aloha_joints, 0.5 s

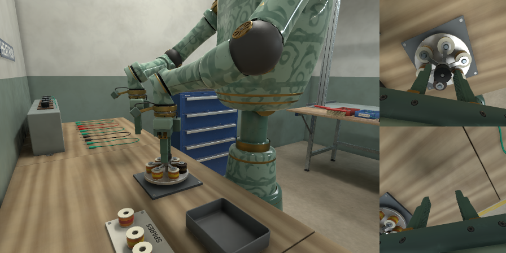R joints 45 27 -73 84 79 -95 89, 418 -139 111, 1 0 -100, -10 -100 -1, 50. L joints 40 24 -79 91 72 -96 -102, 347 95 83, 0 0 -100, -31 -95 0, 44. Torso joints 511. Base. Camera 437 715 320, -25 -94 -23, -97 25 1
[0.700, 0.422, -1.380, 1.592, 1.259, -1.669, -1.781, 0.40, 0.791, 0.465, -1.279, 1.471, 1.372, -1.661, 1.559, 0.45, 0.511, 0.000, 0.000, 0.000]

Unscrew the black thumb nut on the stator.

[0.681, 0.418, -1.348, 1.594, 1.256, -1.694, -1.672, 0.00, 0.793, 0.467, -1.279, 1.476, 1.375, -1.665, 1.563, 0.45, 0.510, 0.000, 0.000, 0.000]
